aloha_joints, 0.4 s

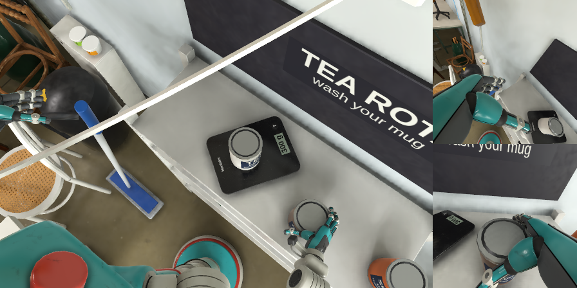R joints -45 2 59 127 -123 45 -142, 146 -368 101, 68 24 -69, 33 -94 0, 63, tips 10 -25 70, 13 88 70, 2 88 71, -9 88 68, -21 83 54. L joints -18 135 52 113 116 -49 119, 326 60 429, 21 -81 -55, -80 -47 38, 63, tips 10 8 81, 14 -69 82, 3 -70 83, -8 -70 80, -19 -69 68. Torso joints 729. Camera 90 -221 839, 33 5 -94, -9 -99 -8
[-0.314, 2.364, 0.908, 1.968, 2.028, -0.856, 2.075, 1.00, 0.010, 0.008, 0.081, 0.014, -0.069, 0.082, 0.003, -0.070, 0.083, -0.008, -0.070, 0.080, -0.019, -0.069, 0.068, -0.777, 0.038, 1.033, 2.209, -2.144, 0.784, -2.479, 1.00, 0.010, -0.025, 0.070, 0.013, 0.088, 0.070, 0.002, 0.088, 0.071, -0.009, 0.088, 0.068, -0.021, 0.083, 0.054, 0.729]

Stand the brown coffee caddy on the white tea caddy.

[-0.314, 2.364, 0.909, 1.968, 2.028, -0.856, 2.075, 1.00, 0.010, 0.008, 0.081, 0.014, -0.069, 0.082, 0.003, -0.070, 0.083, -0.008, -0.070, 0.080, -0.019, -0.069, 0.068, -0.770, 0.036, 1.025, 2.208, -2.157, 0.785, -2.475, 1.00, 0.010, -0.021, 0.073, 0.013, 0.083, 0.074, 0.003, 0.083, 0.075, -0.008, 0.083, 0.072, -0.020, 0.079, 0.059, 0.729]
